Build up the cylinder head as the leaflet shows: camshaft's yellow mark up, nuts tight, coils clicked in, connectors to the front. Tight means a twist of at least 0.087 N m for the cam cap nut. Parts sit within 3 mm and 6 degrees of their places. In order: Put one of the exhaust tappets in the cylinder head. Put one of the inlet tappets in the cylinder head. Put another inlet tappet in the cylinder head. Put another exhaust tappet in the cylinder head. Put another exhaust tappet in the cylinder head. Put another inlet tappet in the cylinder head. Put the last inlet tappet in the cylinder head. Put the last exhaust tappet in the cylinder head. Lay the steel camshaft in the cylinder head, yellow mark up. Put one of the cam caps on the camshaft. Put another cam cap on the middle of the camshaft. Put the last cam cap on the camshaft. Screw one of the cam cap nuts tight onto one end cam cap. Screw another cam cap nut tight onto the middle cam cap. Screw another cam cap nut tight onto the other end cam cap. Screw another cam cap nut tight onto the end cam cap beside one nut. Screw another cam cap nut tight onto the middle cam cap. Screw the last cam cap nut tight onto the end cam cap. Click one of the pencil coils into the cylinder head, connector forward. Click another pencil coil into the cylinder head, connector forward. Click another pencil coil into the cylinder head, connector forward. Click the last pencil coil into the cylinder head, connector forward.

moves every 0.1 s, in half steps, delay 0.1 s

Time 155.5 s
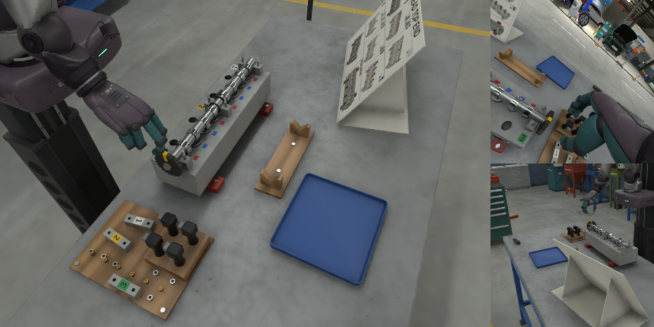C550 R447622370500600500589500455045t515517625i524576625m506577625r490540566l478539559e412487403

hold
hold
R498502501
hold
hold
R498500499
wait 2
B496498500
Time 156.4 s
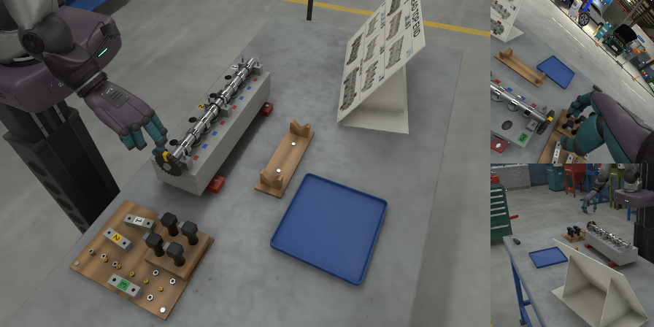C550 R447622370500600500589500455045t515517625i524576625m506577625r490540566l478539559e413487403

B485494500
B470488499
B458483499
B451480499
B452480499
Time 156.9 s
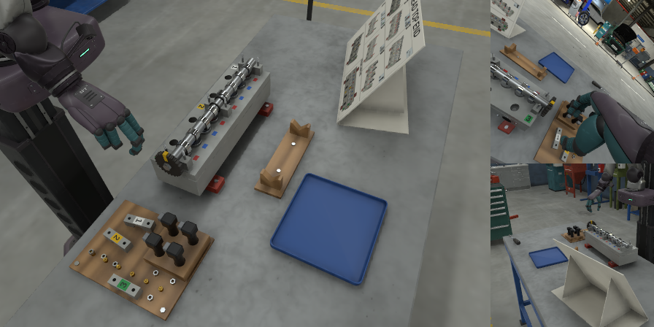C550 R430622371500600500589500455045t515517625i524576625m506577625r490540566l478539559e395487404

B459483499
B472489499
hold
hold
hold
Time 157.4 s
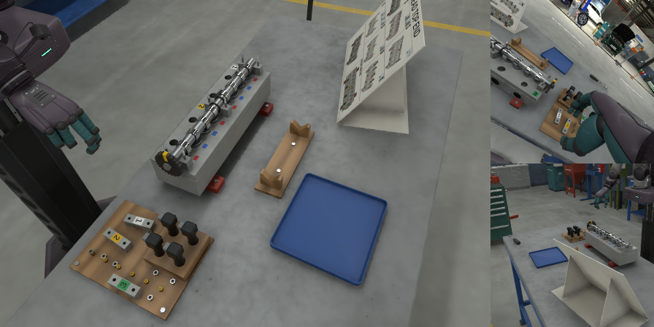C550 R416622372501600500589500455045t515517625i524576625m506577625r490540566l478539559e383487405

hold
hold
hold
hold
hold
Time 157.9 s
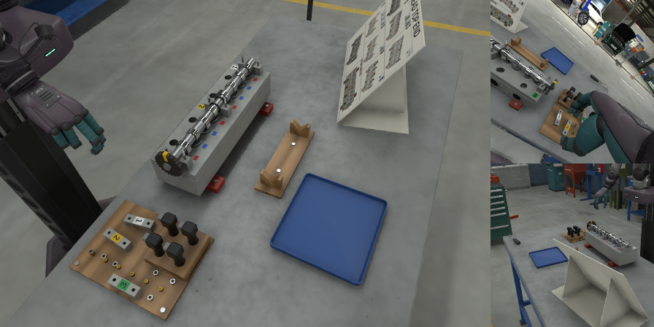C550 R417622372500600500589500455045t515517625i524576625m506577625r490540566l478539559e383487405

hold
R498500499
Re520498493
R498502499e539496483
Re558494476
Re569494472
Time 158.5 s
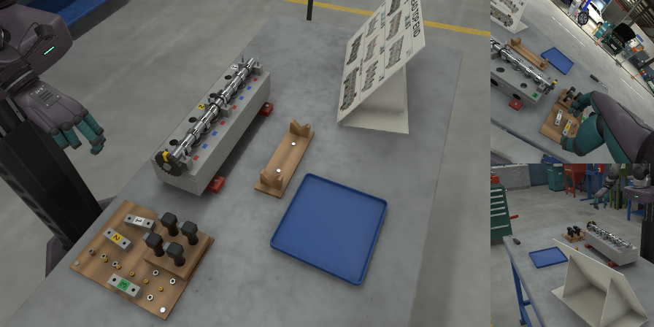C550 R417623372500600500589500455045t515517625i524576625m506577625r490540566l478539559e388486403

R498500499e572496471
Re567498472
R498498499e556500475
Re539500483
hold
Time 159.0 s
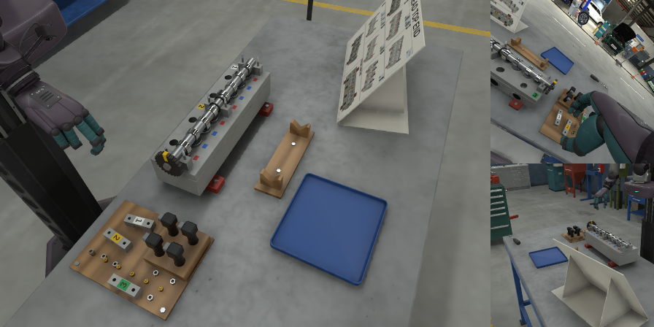C550 R417623372500600500589500455045t515517625i524576625m506577625r490540566l478539559e401485397

hold
hold
R509518488502496499500t500496500i500505500m500505500
R524540471507492498500t500484500i500517500m500516500
R544568451511486497500
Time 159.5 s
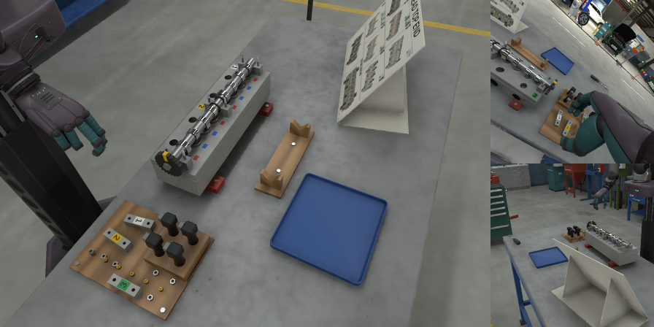C550 R419625370501600501590500456056t515512625i524583626m506583626r490540566l478539559e404488394

R557586438514482495500
R561598433514480493500
R558604436515480491500
R548612448512484493500e543620412
R535616461507490496500e545622431
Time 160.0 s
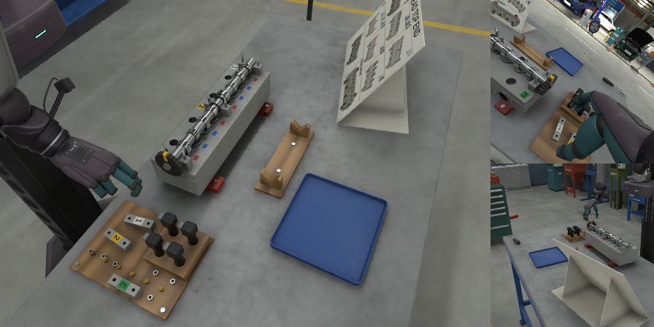C550 R432648357504599513595500470077t515501624i524593625m506592625r490540566l478539559e415510373

R520602480e539608454
R506580491e530582473
R501546498
hold
hold
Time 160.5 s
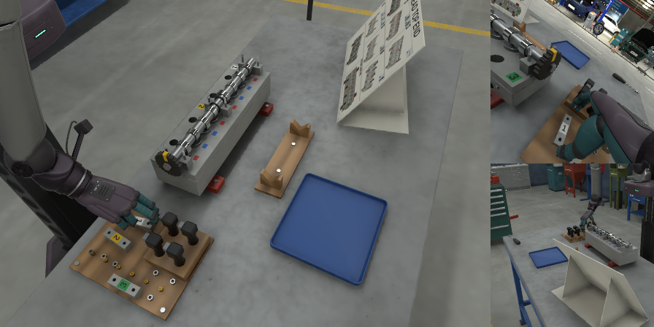C550 R434662355504599513596500471077t515501624i524593625m506592625r490540566l478539559e421526366

R498500501500500500500
hold
hold
R496518501
R495536503500502500500
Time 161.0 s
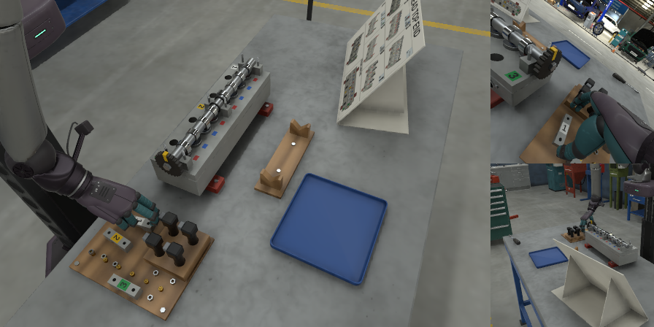C550 R434663355504599513596500471077t515501624i524593625m506592625r490540566l478539559e421527366

R495548503
R498542501
R498526501
hold
hold
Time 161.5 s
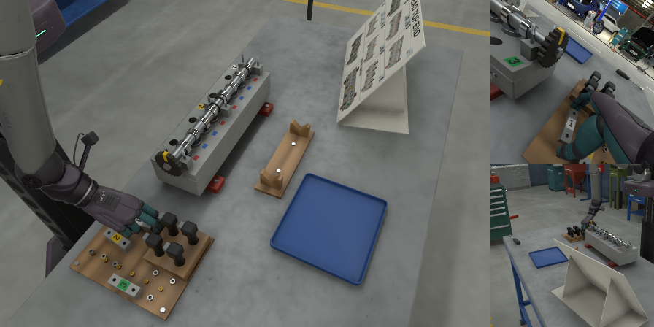C550 R433670355504599513595500470077t515501624i524593625m506592625r490540566l478539559e422535364

Rt500505500i500495500m500495500
hold
Ri500495500m500495500
Rt500504500i500495500m500495500
Rt500504500i500495500m500495500
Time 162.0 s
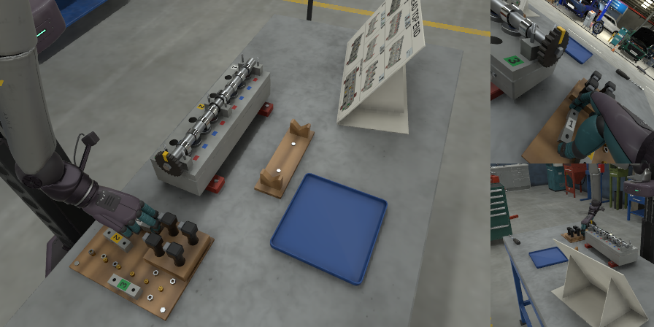C550 R433670355504599513595500470066t515506624i524586625m506586626r490540566l478539559e422535364

Rt500499500i500495500m500500499
Rt501507500i500497500m500497499
Rt501516500i499495500m500494499r500500497l501500498
Rt501523499i499492500m500491499
Ri499491500m500491499r500500497l501501497
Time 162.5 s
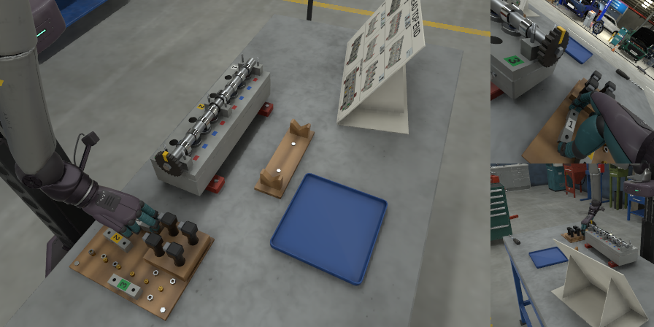C550 R433670355504599513595500470063t515508625i524586625m506586625r490540563l479539557e422535364

Rt501521498i499489500m500489499r500500497
Rr500500497l501500498
Rr500500497l500500498
hold
Rr500501497l500500498
R498486501
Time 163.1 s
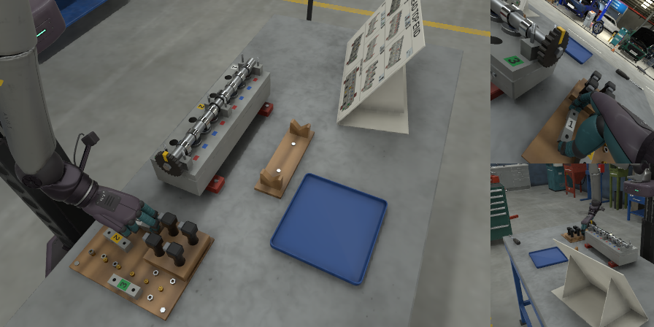C550 R433670355504599513595500470063t515507625i523585626m506585625r490540560l479540554e422535364

R498460501r500501498l500501498
R498426499
R498394499
R503374505i500489499r499501499l500501499
R511368515500502500500e455368561
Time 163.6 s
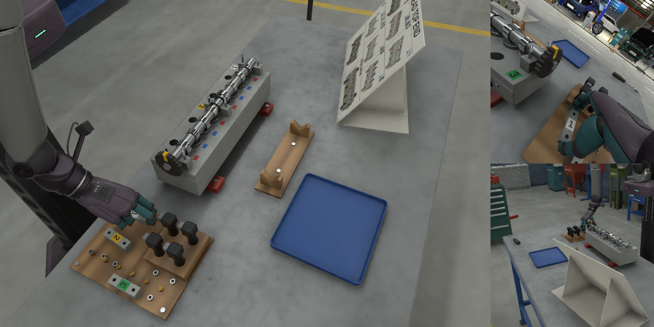C550 R433657355504599513595500470063t515507625i523585626m506585625r490541557l478541552e418519368

R521370532500504500500e453372577
R533378548500506500500r500501499e452380589
R543392567502506501500e455396594
R553412584502506501500
R559438600
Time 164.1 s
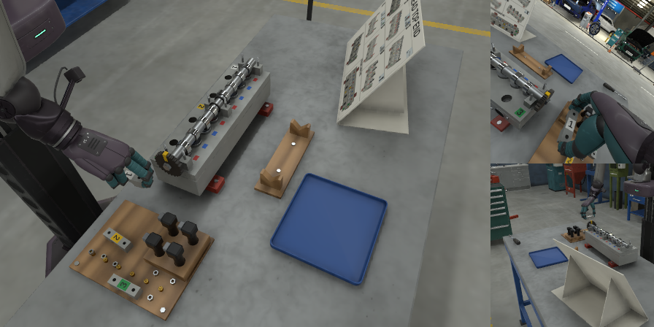C550 R441630366505599513594500466063t515507625i524585625m507585625r490542556l478542551e408494386

R565464610500504500500
R565484618500504500500
R566494620500506500500
R564498620
R564500620500504500500
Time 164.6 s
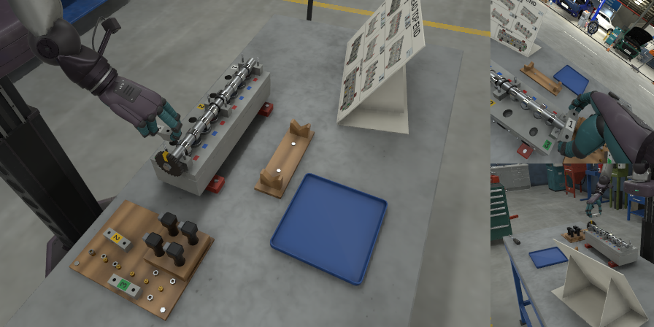C550 R455625390505599513593500463063t515507625i524585625m507585625r490542556l478542551e411490408

R564500620
R566500620501504498500e512516623
R564498620501504498500
R564500620
R564498620500504500500
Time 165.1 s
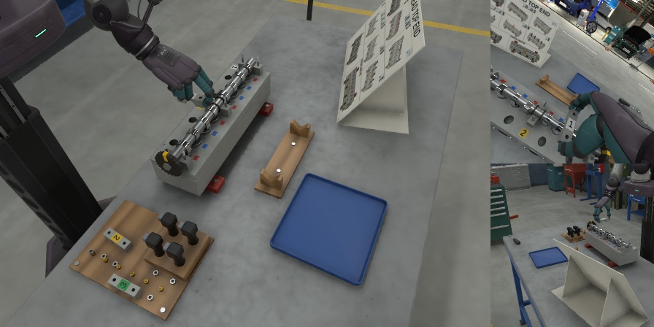C550 R469626413505599513592500461063t515507625i524585625m507585625r490542556l478542551e413493432

R565500618498504499500
R564498620498504499500
R564500620500504500500
R566498620501504498500
R567498618501504498500
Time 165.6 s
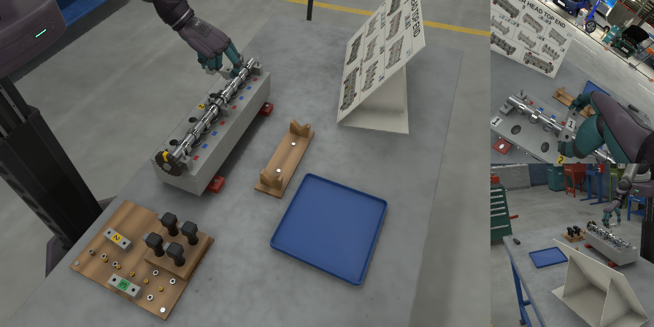C550 R485626441505599513591501458063t515507625i524585625m507585625r490542556l478542551e409501457

R565504618
R560512613501504498500
R548526595
R532536566
R517536537
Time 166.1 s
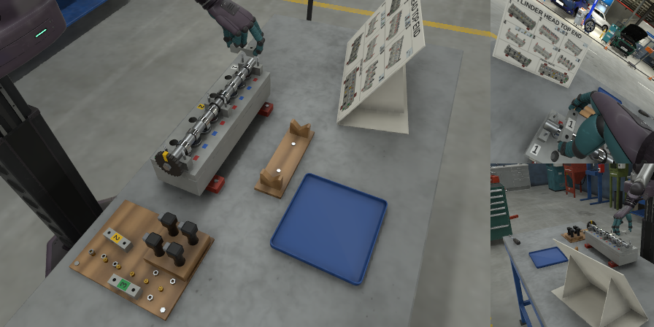C550 R497630464506599513590500456063t515507625i524585625m507585625r490542556l478542551e405517477

R507522514
R501508504500500500500
hold
hold
hold
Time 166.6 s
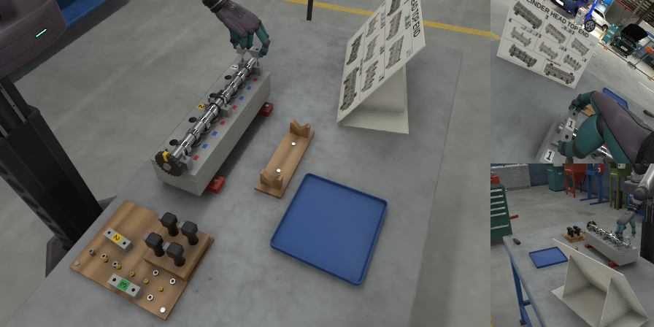C550 R498633466506599513590500456063t515507625i524585625m507585625r490542556l478542551e406520479

hold
hold
R497496497
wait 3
R501500498498500499500
R501502496498502501500
R501502496
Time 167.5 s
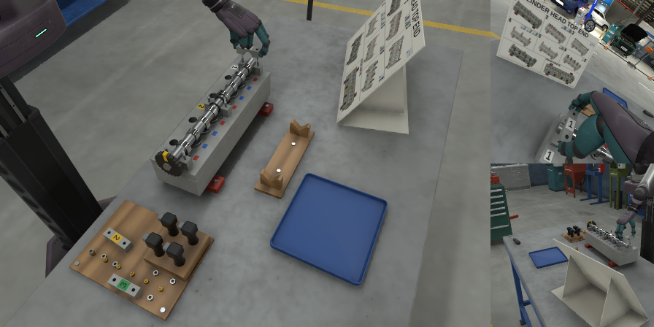C550 R498633465506599512589500455063t515507625i524585625m507585625r490542556l478542551e406521479

hold
hold
hold
R498500499498498499500
hold
R498502499
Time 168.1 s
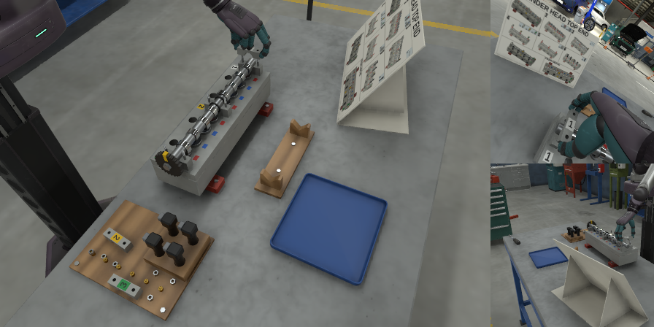C550 R499634465505599511590500455063t515507625i524585625m507585625r490542556l478542551e406522479

R496504499
R496508499
R496510499
R498512499
R498512499
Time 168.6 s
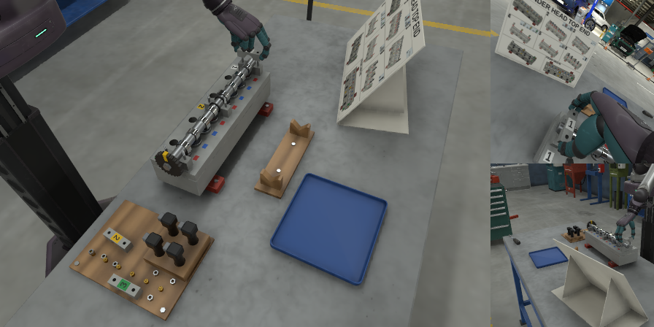C550 R499636465505599511590500456063t515507625i524585625m507585625r490542556l478542551e407523480

R498512499
R496512499
R496512499
R496512499
R498512499
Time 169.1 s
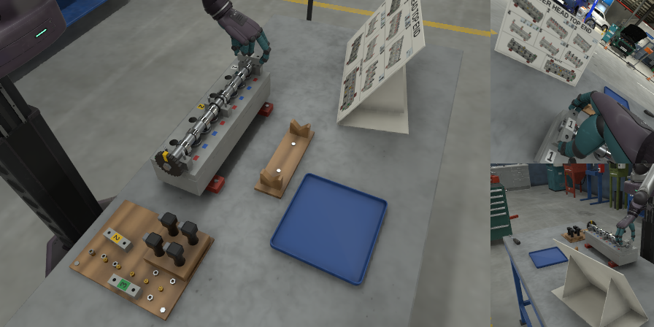C550 R498639465505599511590500456063t515507625i524585625m507585625r490542556l478542551e408526480

R498512499
R499512498
hold
hold
hold
Rt501511500i499495500m500495499
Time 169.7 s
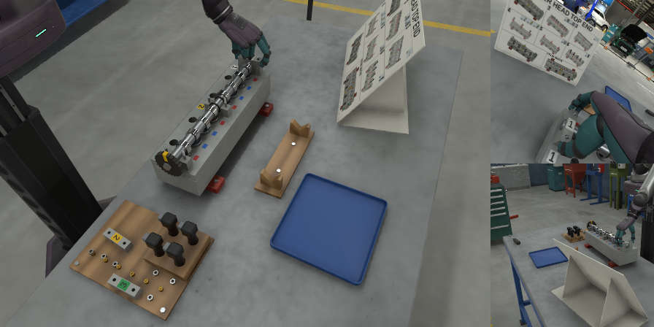C550 R499641465506599511590500456064t515506625i524585626m507585625r490542556l478542551e408527480

Rt499500500i500500501m500499500
Rt500498500i500502500m500502500
Rt500496500i500504500m500504500
R496500499t500492500i500510499m500511500r500499502l500499501
Rt500492500r500497503l500500503
Rt500497500m500506500r500498506l500499504
Rr500499504
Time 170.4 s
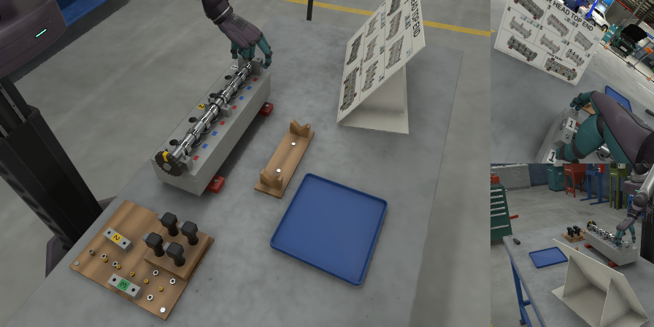C550 R499641465505599511590500456084t515497625i524595625m507596625r490540559l478541554e408527480

Rm499499500r500500503l501498504
Rr500500502
Rr500500502l501499503
Rr500500502
R496484499i499499501r500500502l500500502
R496458499r500500502
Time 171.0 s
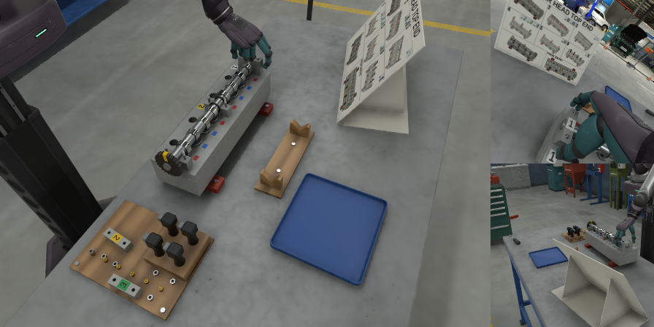C550 R499641465505599511590500456082t515498625i524596625m506595625r490540564l479539559e408527480

R491430487i500499500
R478414465498500501500
R461424436498502501500
R444452411498502501500
R434480394498502501500
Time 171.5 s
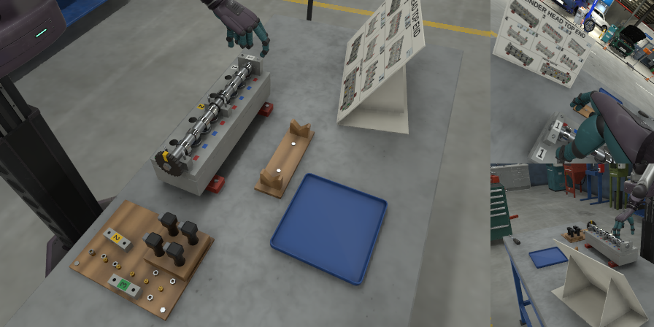C550 R495627459505599510589500455082t515498625i524595625m506595625r490540566l478539560e404512475

R428496386497502503500
R429500384497502503500
R427500382497502503500
R427500382496502501500
R427500384496502501500
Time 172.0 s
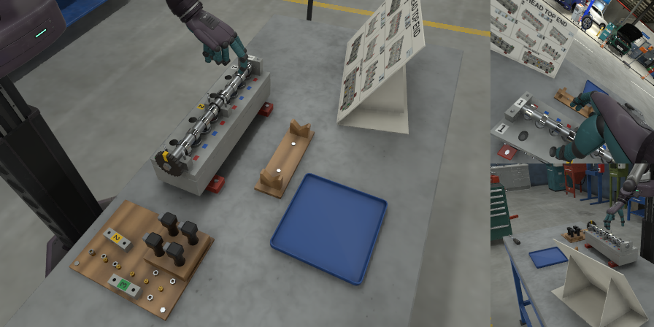C550 R480626434503600507589500454082t515498625i524595625m506595625r490540566l478539560e408500458

R427500384496504501500
R427500384e520472414
R427500384497504503500e519476410
R427500384e518478406
R429500384497502503500e515482403
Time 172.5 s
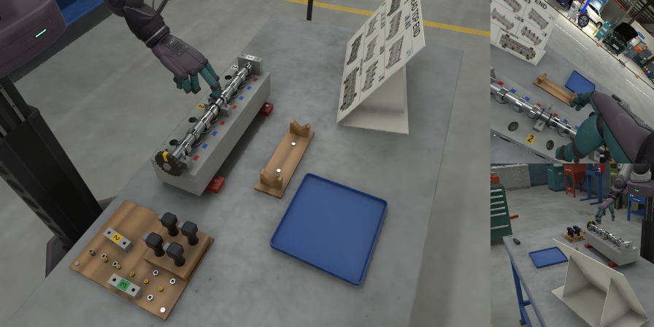C550 R464627407502600504587500452082t515498625i524595625m506595625r490540566l478539560e412494439

R427500384498502501500e513486402
R427500384498502501500
R427500384498502501500
R427502382498502501500
R429502384496504501500
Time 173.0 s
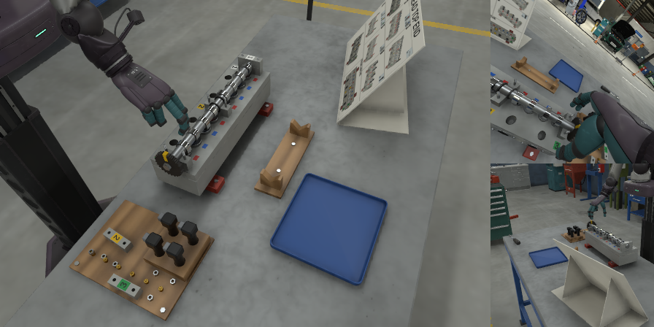C550 R450627385501600503587500451082t515498625i524595625m506595625r490540566l478539560e414492417

R426508386495504503500
R428518388
R429536393498504501500e521542402
R431556398500506500500
R435576409500508500500
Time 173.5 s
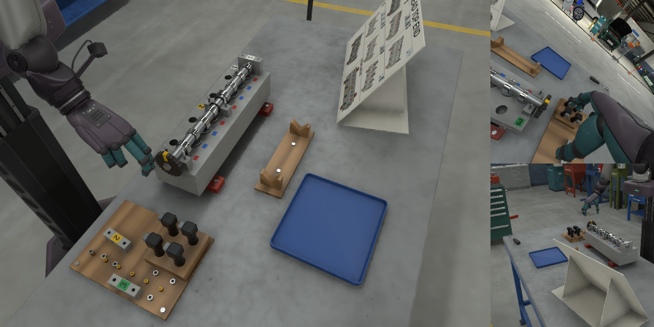C550 R435631361500600500586500448082t515498625i524595625m506595625r490540566l478539560e417498396

R440590419500508500500
R449600435
R461610451500504500500
R475604471e539618446
R485588486
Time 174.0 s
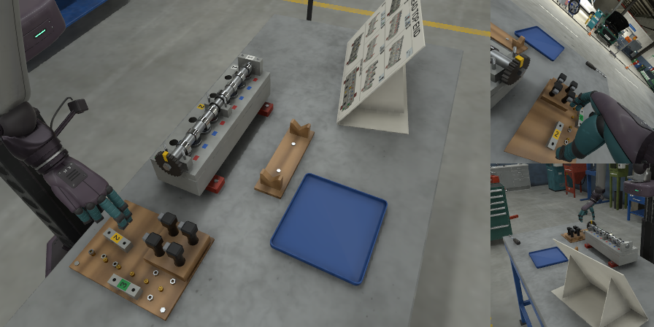C550 R425652346500600501583501445082t515498625i524595625m506595625r490540566l478539560e425521377

R493558496
R496530501
hold
R498502499
hold
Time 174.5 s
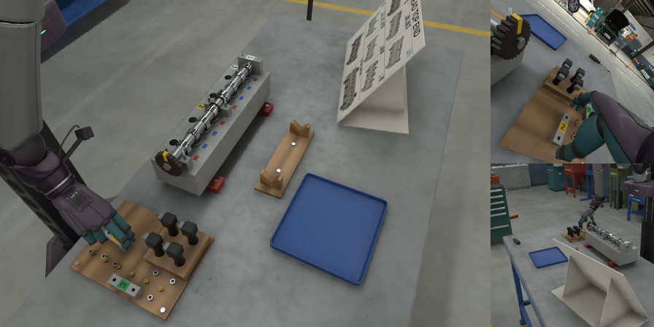C550 R423662345500600500583500444082t515498625i524595625m506595625r490540566l478539560e428530375

hold
hold
hold
R499500502
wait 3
R498518501
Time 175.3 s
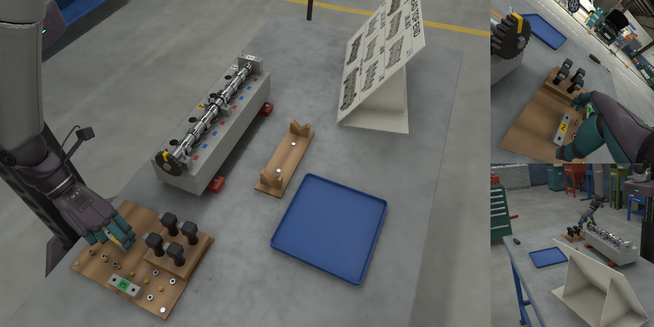C550 R424662345500600500583500444082t515498625i524595625m506595625r490540566l478539560e428530375

R496536501
R496546501
R498542501
R498526501
hold
